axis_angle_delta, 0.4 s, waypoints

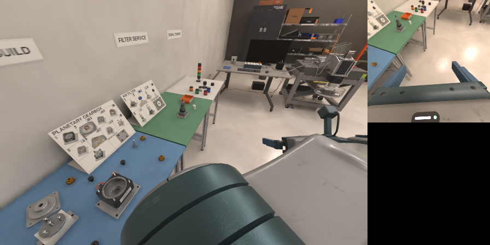R 324 -227 394, 82 -11 -57, -8 -99 7, 110. Base. Head -5 35. Camera 12 141 711, 81 -7 -58, -9 -100 0

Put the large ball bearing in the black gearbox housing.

position: -0.1 0.0 0.0; rotation: -0.26 -0.88 -0.41 0.1
base: 7.7 0.6 8.6
